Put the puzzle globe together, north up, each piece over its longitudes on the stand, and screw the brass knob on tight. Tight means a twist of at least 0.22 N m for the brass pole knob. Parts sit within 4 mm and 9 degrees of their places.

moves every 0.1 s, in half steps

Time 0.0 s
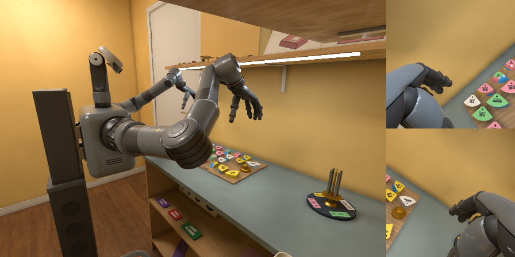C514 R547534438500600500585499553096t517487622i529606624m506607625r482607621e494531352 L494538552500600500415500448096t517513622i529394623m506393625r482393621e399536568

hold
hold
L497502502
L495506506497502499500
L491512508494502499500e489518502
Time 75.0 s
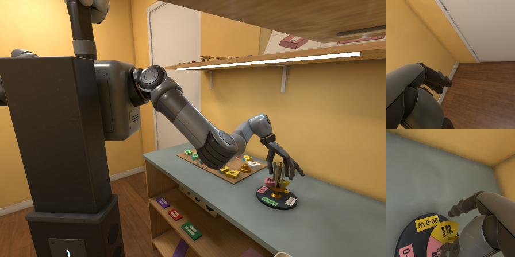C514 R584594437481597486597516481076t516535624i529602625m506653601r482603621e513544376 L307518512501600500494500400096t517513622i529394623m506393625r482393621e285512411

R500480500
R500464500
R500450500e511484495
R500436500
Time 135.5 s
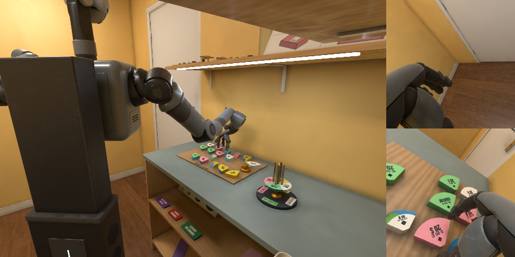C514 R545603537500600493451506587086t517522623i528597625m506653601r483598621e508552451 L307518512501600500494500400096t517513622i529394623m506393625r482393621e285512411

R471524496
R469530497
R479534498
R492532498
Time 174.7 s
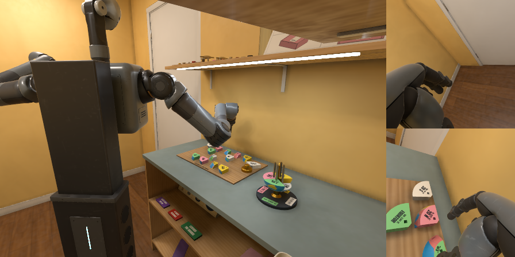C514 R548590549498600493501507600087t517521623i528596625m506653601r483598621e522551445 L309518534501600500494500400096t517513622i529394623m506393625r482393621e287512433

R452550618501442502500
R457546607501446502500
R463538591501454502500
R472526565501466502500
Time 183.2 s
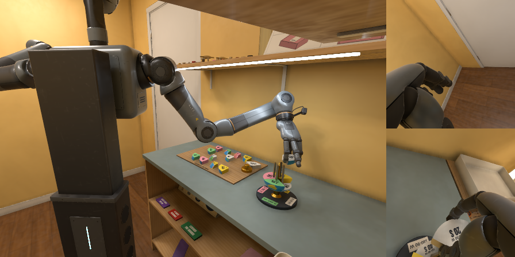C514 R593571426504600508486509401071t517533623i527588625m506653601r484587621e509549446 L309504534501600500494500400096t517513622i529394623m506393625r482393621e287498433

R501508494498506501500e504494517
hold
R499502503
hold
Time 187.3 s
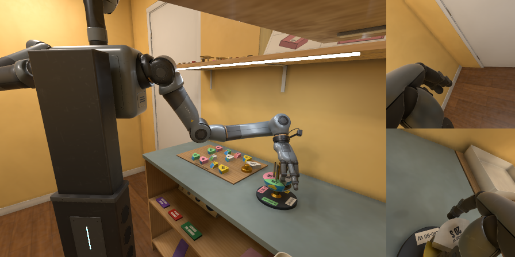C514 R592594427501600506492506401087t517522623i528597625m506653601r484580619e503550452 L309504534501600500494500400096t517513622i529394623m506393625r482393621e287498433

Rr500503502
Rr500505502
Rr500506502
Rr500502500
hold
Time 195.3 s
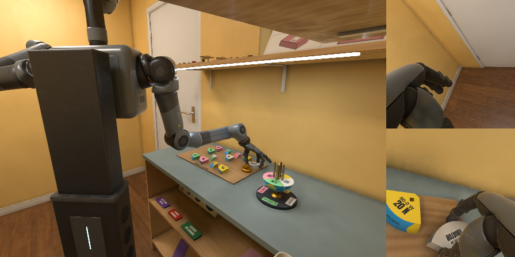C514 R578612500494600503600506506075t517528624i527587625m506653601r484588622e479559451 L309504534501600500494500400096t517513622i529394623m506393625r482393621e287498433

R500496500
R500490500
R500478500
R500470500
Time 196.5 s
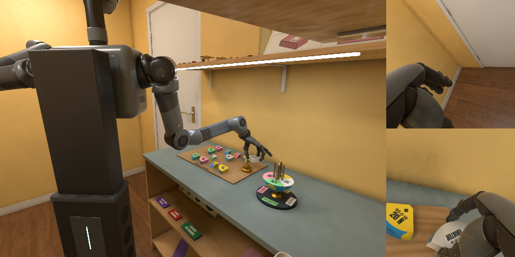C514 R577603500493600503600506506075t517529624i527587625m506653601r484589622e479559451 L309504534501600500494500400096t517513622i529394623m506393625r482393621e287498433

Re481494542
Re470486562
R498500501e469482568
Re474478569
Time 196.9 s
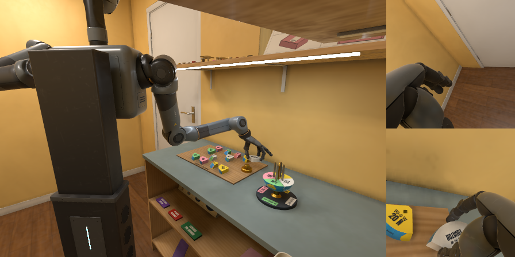C514 R578603500493600503600506506075t517529624i527587625m506653601r484589622e474556463 L309504534501600500494500400096t517513622i529394623m506393625r482393621e287498433

Re478472566
Re482468566
R501500497e487464565
Re492462562
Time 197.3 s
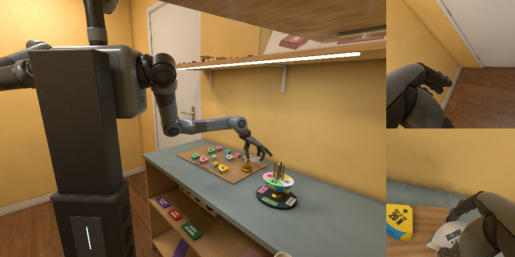C514 R578603499493600503600507506075t517529624i527587625m506653601r484589622e470549478 L309504534501600500494500400096t517513622i529394623m506393625r482393621e287498433

Re495458559
Re498468543
hold
hold
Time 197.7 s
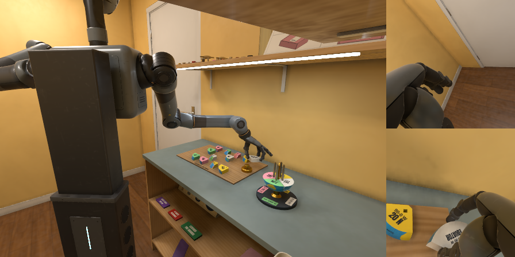C514 R577603500493600503600507506075t517529624i527587625m506653601r484589622e470543486 L309504534501600500494500400096t517513622i529394623m506393625r482393621e287498433

hold
R502490489500508500500e499488513
R506478474499518498500e500474529
R510460452499534498500e504462541
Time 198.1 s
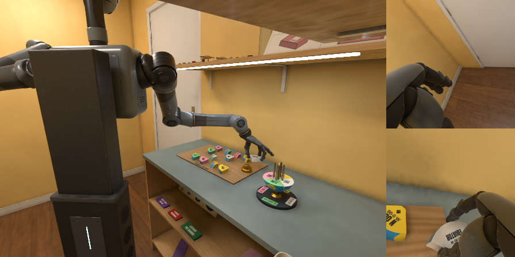C514 R578600497494600503600506500075t517529624i527587625m506653601r484589622e470540489 L309504534501600500494500400096t517513622i529394623m506393625r482393621e287498433

R513444430500548500500e509464538
R516428414500558500500e518470526
R518420400500568500500
R519416394500572500500
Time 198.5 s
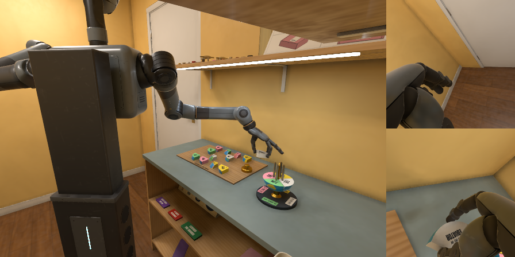C514 R582586479496600506591506458075t517529624i527587625m506653601r484589622e473533496 L309504534501600500494500400096t517513622i529394623m506393625r482393621e287498433

R519420394500574500500
R523434392497574499500
R522452390497576499500
R523470385500578500500e584500471
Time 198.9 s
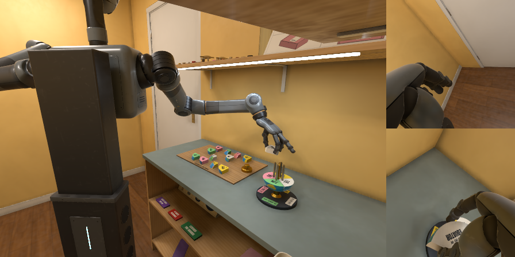C514 R586572456500600507554506416075t517529624i527587625m506653601r484589622e487530496 L309504534501600500494500400096t517513622i529394623m506393625r482393621e287498433

R523484385500578500500
R522494390498574501500
R519502404497566499500
R513504428499550498500
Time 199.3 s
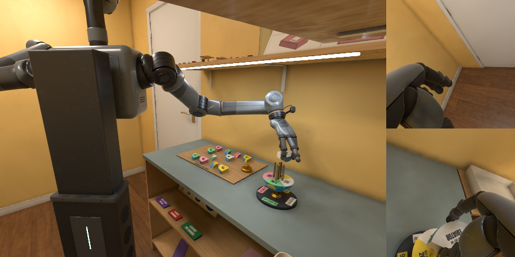C514 R591570432503600505500505400075t517529624i527587625m506653601r484589622e506529486 L309504534501600500494500400096t517513622i529394623m506393625r482393621e287498433

R507506454500532500500
R503506476500516500500
R502504492499506498500
R500502500
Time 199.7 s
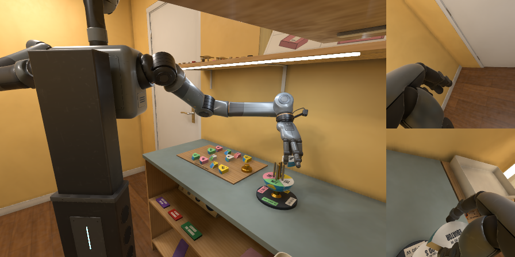C514 R593572425504600505484505401075t517529624i527587625m506653601r484589622e512528482 L309504534501600500494500400096t517513622i529394623m506393625r482393621e287498433

hold
hold
hold
R498506501
R498510504497498499500
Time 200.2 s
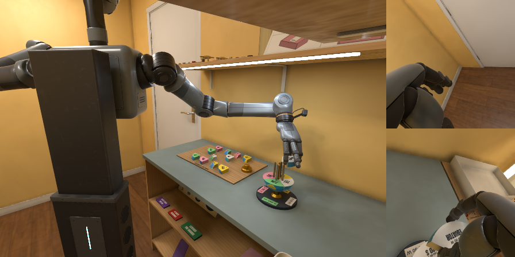C514 R592572425504600504484505401075t517529624i527587625m506653601r484589622e511529482 L309504534501600500494500400096t517513622i529394623m506393625r482393621e287498433

R496512505496498498500
R497512502
R498512501497500499500
R500514500
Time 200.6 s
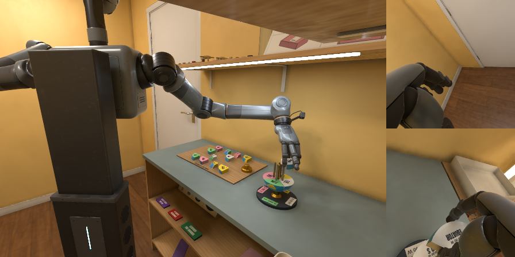C514 R592575426505600502485503401075t517529624i527587625m506653601r484589622e509531482 L309504534501600500494500400096t517513622i529394623m506393625r482393621e287498433

R500522500
R499532498
R499546498
R500554500
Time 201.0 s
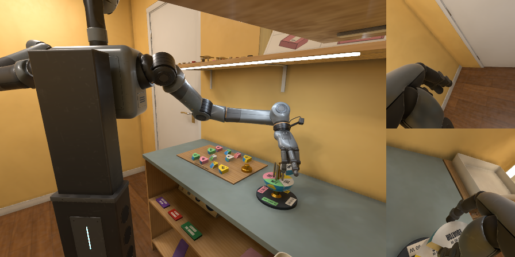C514 R592582426505600502485502401075t517529624i527587625m506653601r484589622e508533480 L309504534501600500494500400096t517513622i529394623m506393625r482393621e286498433

R500550500e499508491
R500542500
R500528500
R498514501
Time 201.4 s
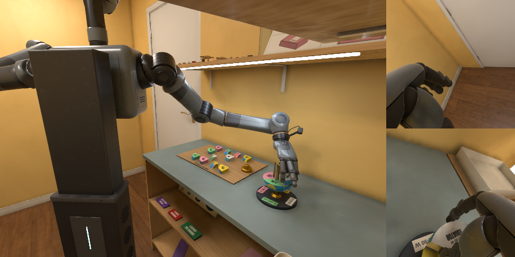C514 R592592426505600502485502401075t517529624i527587625m506653601r484589622e508535478 L309504534501600500494500400096t517513622i529394623m506393625r482393621e287498433

R500504500
hold
hold
hold
Rt500489500i501508500r499511499
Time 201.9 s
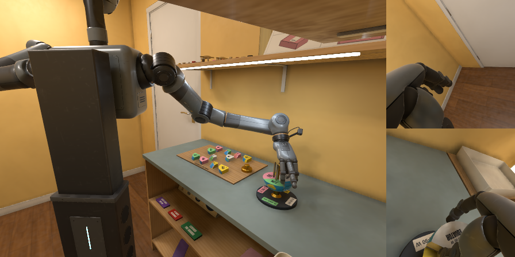C514 R592592426505600502485502401075t517528624i527587625m506653601r484589622e508535478 L309504534501600500494500400096t517513622i529394623m506393625r482393621e287498433

Rt500484499i501510499r499515498
Rt501482499i501513498r498516497
Rt500495500i501508499r499506499
Rt500505500i500501500r500497501
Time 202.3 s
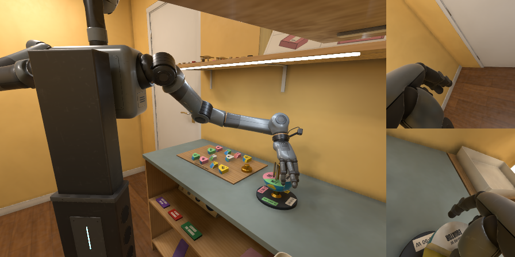C514 R592592426505600502485502401096t517514623i529600624m506653601r482605620e508535478 L309504534501600500494500400096t517513622i529394623m506393625r482393621e287498433

Rt499508501i500497501r501494502
Rt500506500r500495501
Rt500503500r500497500
Ri500499500
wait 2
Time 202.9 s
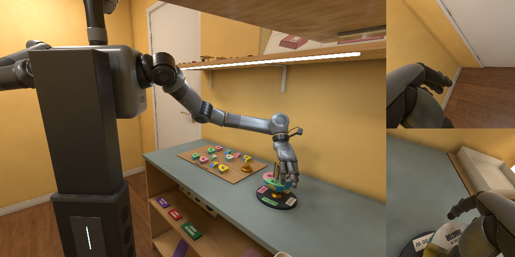C514 R592592426505600502485502401087t517521623i528596625m506653601r483598621e508535478 L309504534501600500494500400096t517513622i529394623m506393625r482393621e287498433

R500490500
R498478501
R498460501
R498444501
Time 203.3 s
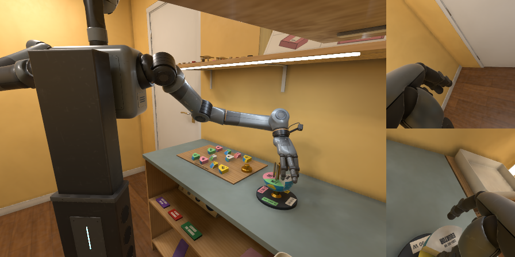C514 R592586426505600502485502401087t517521623i528596625m506653601r483598621e508534479 L309504534501600500494500400096t517513622i529394623m506393625r482393621e287498433

R498430504500496500500
R495428511501490502500
R489440527501478502500
R481456542500462500500e455492543
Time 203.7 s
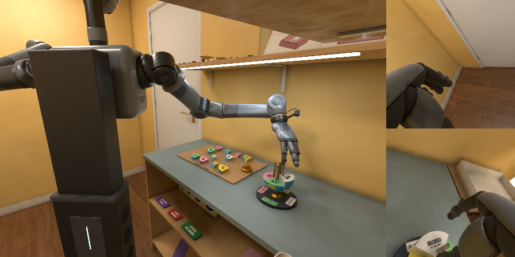C514 R590572430505600503498503400087t517521623i528596625m506653601r483598621e506531485 L309504534501600500494500400096t517513622i529394623m506393625r482393621e287498433

R471474564500444500500
R464490581500432500500
R461498588500426500500
R461502588501422502500
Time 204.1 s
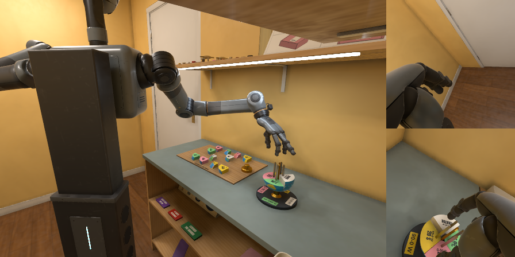C514 R582569448503600505549503413087t517521623i528596625m506653601r483598621e487532494 L309504534501600500494500400096t517513622i529394623m506393625r482393621e287498433

R460508590499420503500
R459514589499422503500e416496516
R460522590501422502500e429472527
R460528590501420502500e445446540
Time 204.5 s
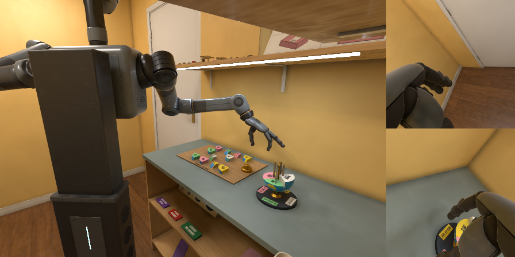C514 R573573468498600506590504457087t517521623i528596625m506653601r483598621e469530499 L309504534501600500494500400096t517513622i529394623m506393625r482393621e287498433

R460530590500420500500e458436541
R461530588498422501500e472440534
R461532588498422501500e486444529
R461534588499422503500e498448526
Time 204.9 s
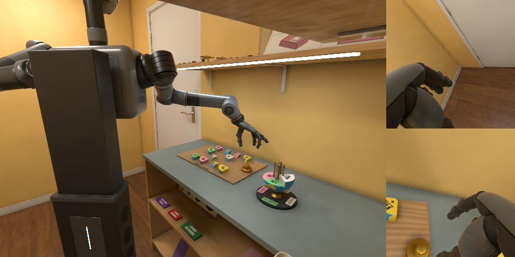C514 R563580488495600503599504515087t517521623i528596625m506653601r483598621e462516507 L309504534501600500494500400096t517513622i529394623m506393625r482393621e286498433

R460532590499420503500e508450522
R460532590499420503500e515456519
R460532590498420501500e509486506
R460532590498422501500e501516494
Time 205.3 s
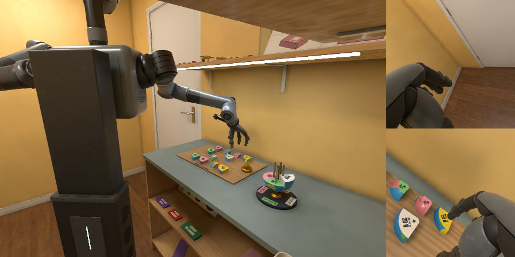C514 R554587508494600499572505569087t517521623i528596625m506653601r483598621e463509510 L309504534501600500494500400096t517513622i529394623m506393625r482393621e287498433

R460532590498420501500e512510496
R458534590499420503500e519506499
R460532590501422502500e518516495
R459532589500422500500e520524491
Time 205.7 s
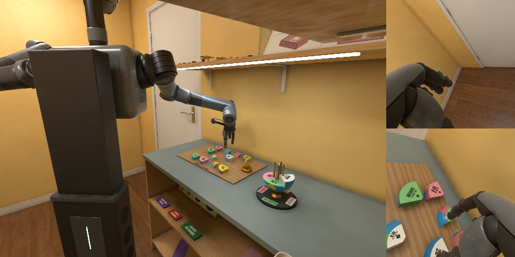C514 R545594528495600495520506598087t517521623i528596625m506653601r483598621e466512509 L309504534501600500494500400096t517513622i529394623m506393625r482393621e287498433

R459532589500422500500e525524490
R460532586500424500500e534524489
R465528575500430500500e536520489
R471524564500442500500
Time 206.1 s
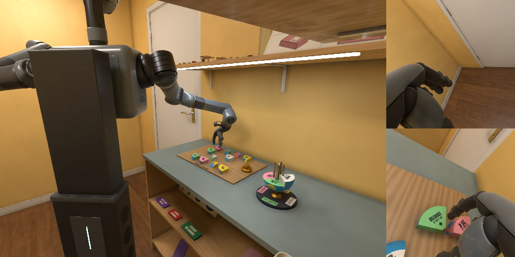C514 R536600546499600493465506593087t517521623i528596625m506653601r483598621e472517507 L309504534501600500494500400096t517513622i529394623m506393625r482393621e287498433

R479518546500460500500
R488510528500476500500
R495504513
hold
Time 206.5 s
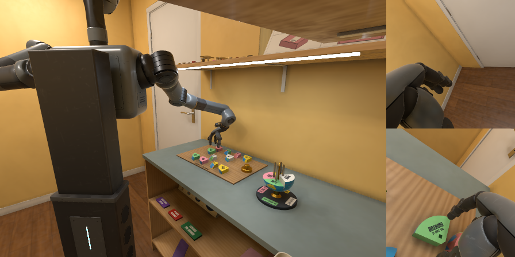C514 R534602551500600492450507587087t517521623i528596625m506653601r483598621e477518506 L309504534501600500494500400096t517513622i529394623m506393625r482393621e287498433

hold
R488504501
R478512503500498500500
R471520503
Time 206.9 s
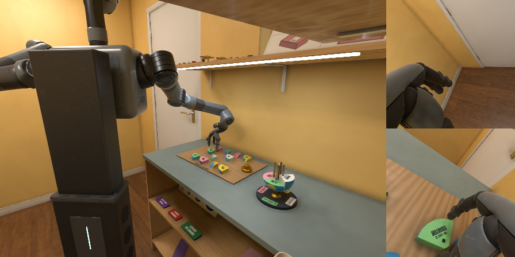C514 R531604552500600492450507586087t517521623i528596625m506653601r483598621e475519505 L309504534501600500494500400096t517513622i529394623m506393625r482393621e287498433

R467528501
R477532501
R490530500
R497524499
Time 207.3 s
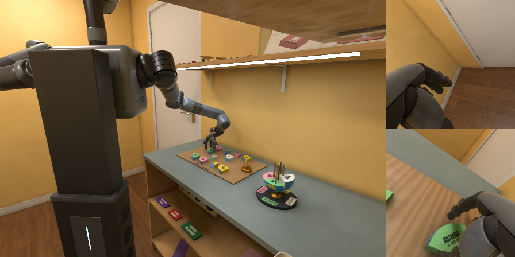C514 R527611552500600492450507586087t517521623i528596625m506653601r483598621e473522504 L309504534501600500494500400096t517513622i529394623m506393625r482393621e287498433

R500516500
R500508500
hold
hold
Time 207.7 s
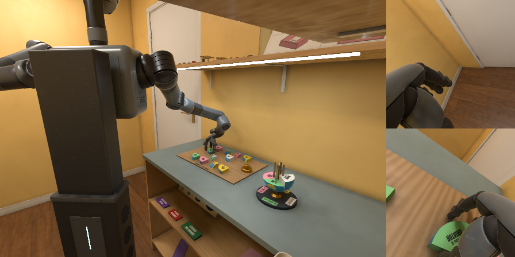C514 R527612552500600492450507586087t517521623i528596625m506653601r483598621e474523504 L309504534501600500494500400096t517513622i529394623m506393625r482393621e287498433

hold
Rt500508500i499493500r501492500
Ri499492500r501490500
Ri499493500
hold
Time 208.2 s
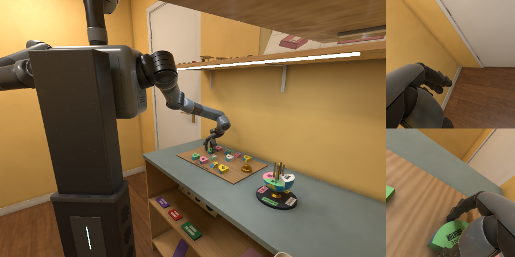C514 R527612552500600492450507586077t517528624i527590625m506653601r484589621e474523504 L309504534501600500494500400096t517513622i529394623m506393625r482393621e287498433

Rt499504500i500496500r500497500
Rt499505500i499494500r500497500
Rt499506500i499493500r500496500
Ri499492500
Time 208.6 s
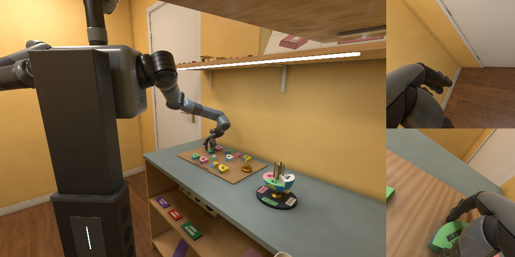C514 R527612552500600492450507586076t516528625i527588625m506653601r484587621e474523504 L309504534501600500494500400096t517513622i529394623m506393625r482393621e287498433

Rt501505499i499492500
Rr500499501
hold
hold
R500494500
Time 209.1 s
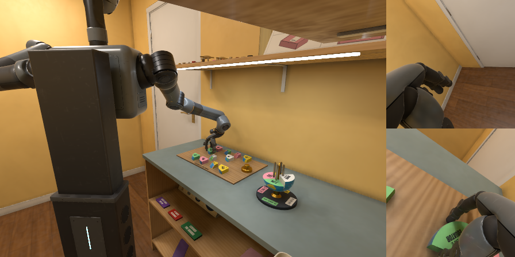C514 R527612552500600492450507586076t516527625i527586625m506653601r484586622e474523504 L309504534501600500494500400096t517513622i529394623m506393625r482393621e287498433

R500488500
R501478502e494484509
R500470500
R500466500
